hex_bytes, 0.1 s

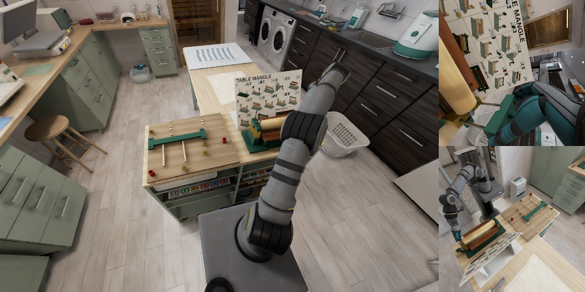R 456 423 621, 50 86 8, -18 1 98, 76, tips 13 -8 104, 18 81 105, 4 81 105. Base. Head -13 52. Camera 684, 0 79 62, 100 0 0

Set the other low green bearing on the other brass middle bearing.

8027FE82D7EC8027E73C0800800800800800800800800800800800800800800
